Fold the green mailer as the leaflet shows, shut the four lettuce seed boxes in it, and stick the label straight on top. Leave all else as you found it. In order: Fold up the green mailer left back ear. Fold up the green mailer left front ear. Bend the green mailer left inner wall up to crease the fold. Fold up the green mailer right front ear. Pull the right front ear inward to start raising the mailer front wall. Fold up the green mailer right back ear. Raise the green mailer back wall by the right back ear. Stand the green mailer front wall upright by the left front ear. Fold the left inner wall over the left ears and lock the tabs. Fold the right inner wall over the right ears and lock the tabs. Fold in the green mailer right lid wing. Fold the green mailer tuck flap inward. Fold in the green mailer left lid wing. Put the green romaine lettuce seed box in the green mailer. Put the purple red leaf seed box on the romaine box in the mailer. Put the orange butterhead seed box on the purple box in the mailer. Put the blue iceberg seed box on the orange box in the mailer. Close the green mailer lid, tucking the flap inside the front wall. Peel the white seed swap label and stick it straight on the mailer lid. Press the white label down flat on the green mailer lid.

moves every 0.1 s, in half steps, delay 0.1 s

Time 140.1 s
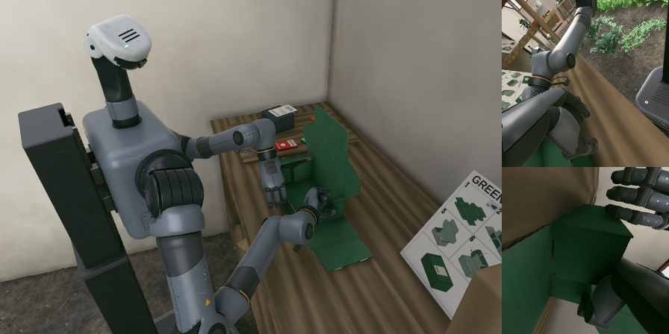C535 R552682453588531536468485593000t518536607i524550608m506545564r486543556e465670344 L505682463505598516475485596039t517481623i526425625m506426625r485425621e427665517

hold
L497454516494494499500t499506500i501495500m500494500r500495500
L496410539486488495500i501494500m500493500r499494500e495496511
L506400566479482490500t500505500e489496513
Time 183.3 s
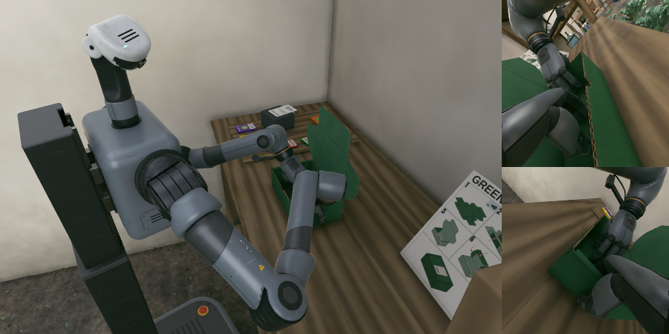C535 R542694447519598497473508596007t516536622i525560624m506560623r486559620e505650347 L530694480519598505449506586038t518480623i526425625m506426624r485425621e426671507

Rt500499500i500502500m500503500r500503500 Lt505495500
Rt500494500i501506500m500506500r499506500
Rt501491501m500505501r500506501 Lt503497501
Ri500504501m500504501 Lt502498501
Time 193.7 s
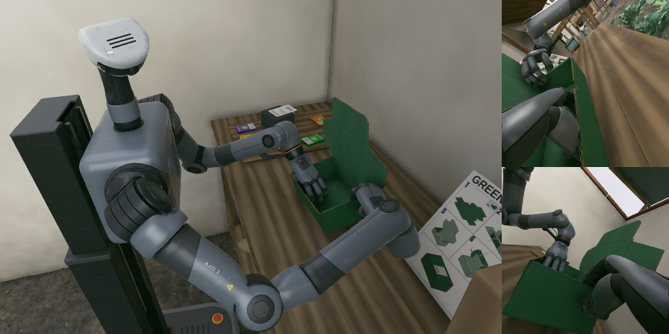C535 R565668434495574567489433573012t513533623i525561624m506563626r485570624e494654350 L535686469518598504452505588079t515502624i528406625m506406625r483406621e439673511

Lt507522493
R513486491504508504500t506518494i499490497m500494497r501489496 Lt507519493i500501500
R505486491505508506500t506516495i499491497r501490497 Lt506517494
R500490496507508507500t505515495i499492497m500495497 L489514509t506515495
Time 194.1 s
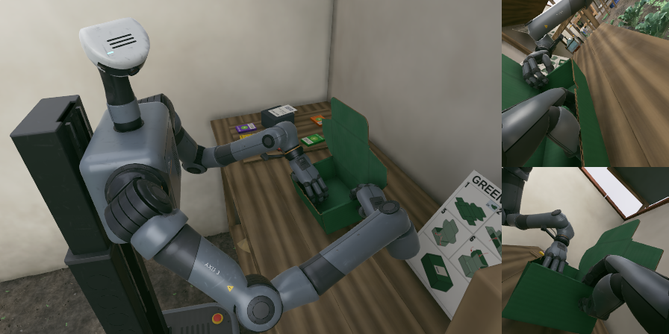C535 R565669435494574567491433574012t513533623i525561624m506563626r485570623e493654350 L536686469518598504452505588080t518503623i528407625m506406625r483406621e439673511

R495496507507506511500t505513496i499493497 L489518509t505511496
R488504517508506517500 L491520509t503509497
R478512526508506519500t507516496r501491497 L493520507t499495501i500503500m500501500
R471522533510504519500t508519494i500494498 L492516503498498498500t497485503i500505500m500502500
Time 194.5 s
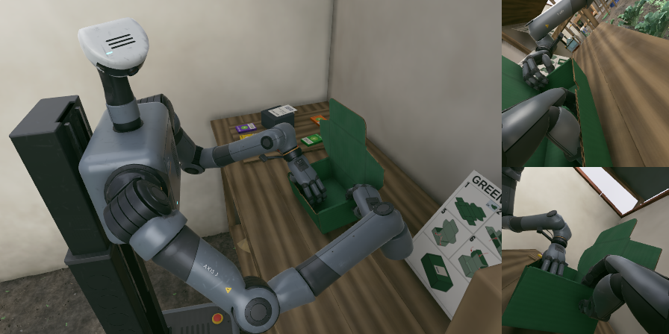C535 R562671438489572568499431573014t510530623i525559623m506562625r485569623e491657351 L534689470518598504452506587084t520508622i528408625m506408624r483406621e436673511

R467532535510502519500t510522493i499494498 L494512499t498485503m500501500
R469538531508502519500i499493498 L496512498500498498500t499492501i500499500
R476536524505502516500m500495498r501493498 L498512500t500499500i500497500m500499500
R482528520505502512500i499491497 L498508500t500504499i500496500r500501500
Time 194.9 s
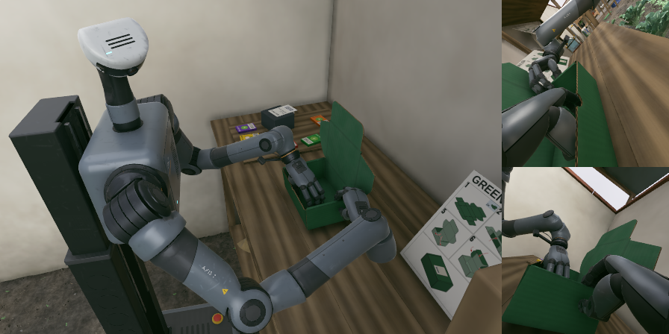C535 R555679445481568571507429570014t512531622i525561624m506562625r486568623e488661354 L534691470519598503451507587069t517495624i527410625m506409624r483406621e434674511

R487526515505502510500e495508507 Lt500507499i500496500m500497500r500499500
R491518511 L498504498t500506499m500498500
R496508504502502504500 Lt500504500r500499500
Lt500502500
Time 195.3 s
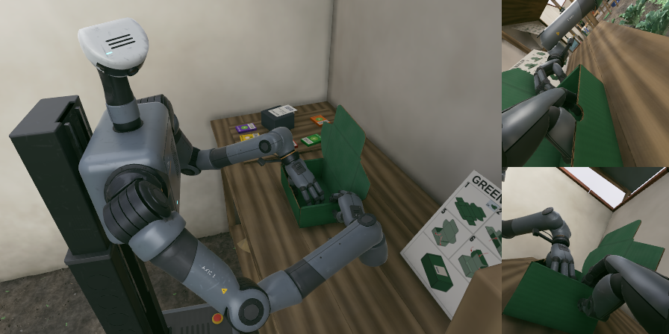C535 R553683447479566572510429569013t513532622i525560624m506562625r486567622e487662355 L533692470519598503451507587080t516502623i528407625m506406624r483406621e433674511

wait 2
Lt501499500
hold
R498498500 L498500500
R496498500 Lt501498500
hold
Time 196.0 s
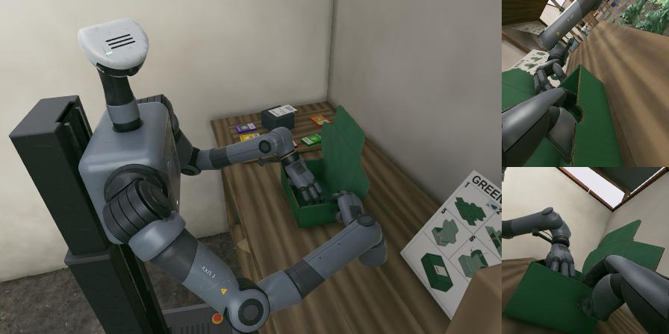C535 R553683447479566572510429569013t513532622i525560624m506562625r486567622e486663355 L533692470519598503451507587080t517502623i528407625m506406624r483406621e433674511

hold
hold
R490500497 Lt500499501
R480502496t505520493m500496498
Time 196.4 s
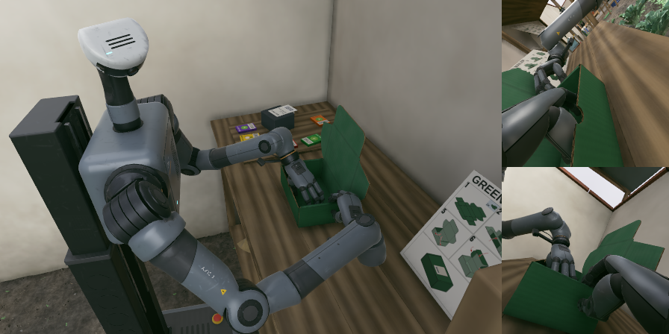C535 R552683447479566572511429569013t514532622i525561624m506562625r486566622e486663354 L533692470519598503451507587079t517501623i528407625m506406624r483406621e433674511

R475506494 Lt500498501
R480508496i499488496r500497499 Lt500498500
R488508497502500502500
Rt505520493i499487495m500495498 Lt500500499
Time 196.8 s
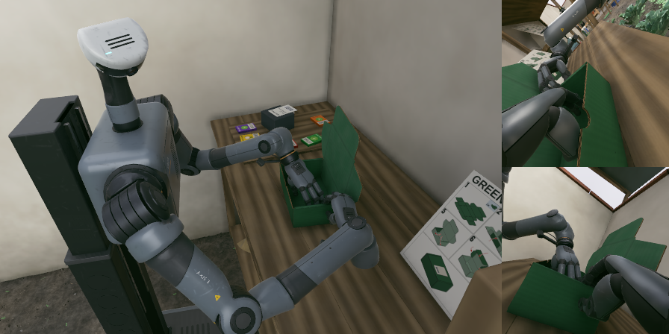C535 R548683446479566572511428569012t513533622i525561624m506562624r486566622e482665352 L533692470519598503451507587077t517499624i528407625m506406624r483406621e433674511

Lt500501500
hold
R498506500498498500500t504516496i499490497m500496499r500498499 L502500502500502500500
Rt501505499i500497499m500499500r500499500 L510502503500518500500t500501500
R500506500500500502500t500499500i500501500m500501500r500501500 L519506506500534500500
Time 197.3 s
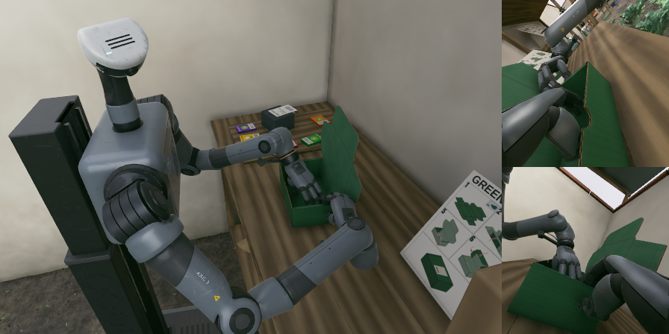C535 R548684446479567572510428569012t513534622i525562624m506562625r486566622e483665352 L533692470519598503453507588078t517500624i528406625m506406624r483406621e435673512

Rt500498500r500501500 L515514507500526500500
R500504500t500498500i500500499m500501500r500502500 L506518503500510500500
Rt500497500i500500499m500502499r500502500 L500514500
R500504496t501493500i500504499m500506499r500505499
